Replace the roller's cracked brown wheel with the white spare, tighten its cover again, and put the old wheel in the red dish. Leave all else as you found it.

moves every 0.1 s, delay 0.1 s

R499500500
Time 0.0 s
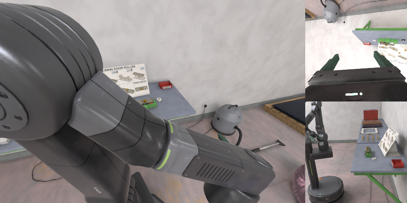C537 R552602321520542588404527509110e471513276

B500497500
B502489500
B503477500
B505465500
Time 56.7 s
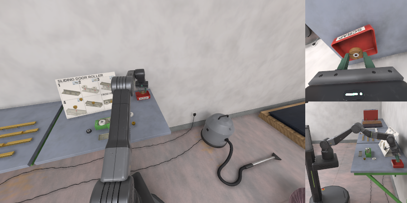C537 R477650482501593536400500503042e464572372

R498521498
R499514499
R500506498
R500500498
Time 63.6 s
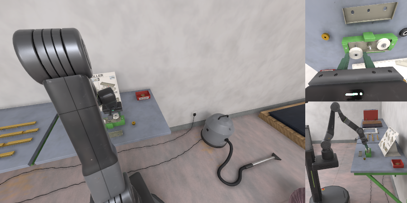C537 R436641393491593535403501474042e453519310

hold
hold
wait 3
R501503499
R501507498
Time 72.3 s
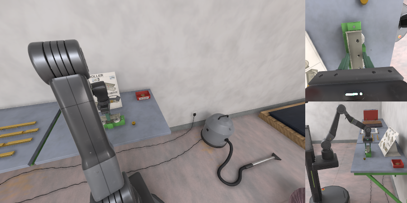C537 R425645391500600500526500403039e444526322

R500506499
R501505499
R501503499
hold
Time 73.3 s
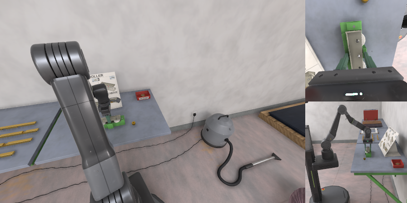C537 R425648391500600500526500403049e443528324

R500498499
R500492499
R501484499
R506477499500497500500
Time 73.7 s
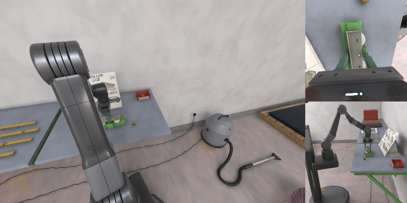C537 R425646390500600500526499403049e443527323

R514475499500493500500
R530483500500485500500
R544494500500477500500
R550501500500473500500
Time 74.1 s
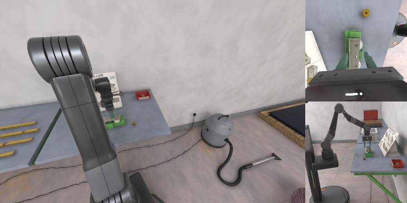C537 R435638391500600500542500409049e449524319

R550502501501473500500
R550503500501473500500
R548506500500474500500
R538517500500479500500
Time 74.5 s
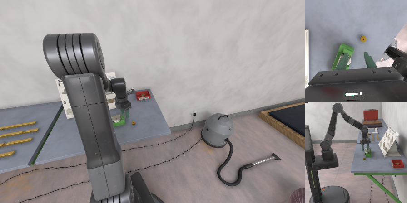C537 R456639391499600500575501434049e457522319

R526526500500486499500
R513525499500493499500
R504518499
R500509499501499500500
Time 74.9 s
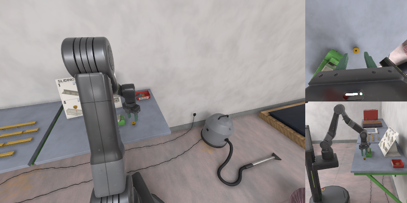C537 R466649391499600499586500448049e461525325

hold
hold
hold
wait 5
R499504498500500499492
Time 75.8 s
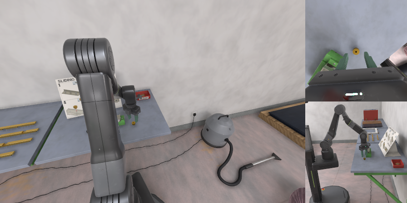C537 R466651391500600500586501449049e460526327

R499510498
R499516499500501500500
R500519499500501500500
R500517499
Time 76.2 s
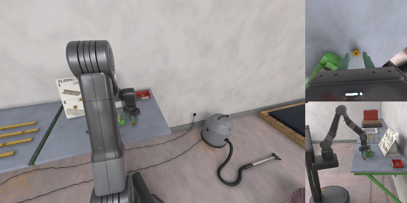C537 R465656391500600500586500448041e460527330

R500512499
R500506499
R500501499
hold
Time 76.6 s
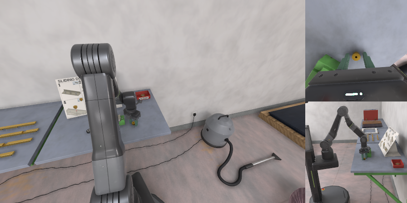C537 R466661391500600500586500448041e459530334

hold
R500499499500500500460
R500499499500500500460
R500499499500500500460
R500499499500500500467
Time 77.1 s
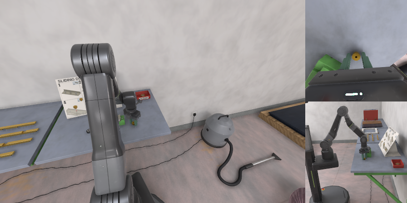C537 R466661391500600500586500448024e459530334

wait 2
R500498499
R500491499
R500482499
R500472498
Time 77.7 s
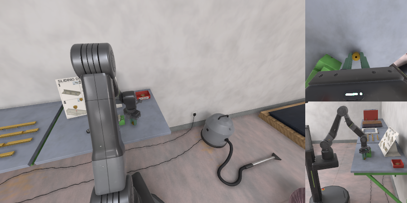C537 R466659391500600500586500448023e459529333

R499464499
R495462498500497500500
R489465498500493500500
R477475498500486500500
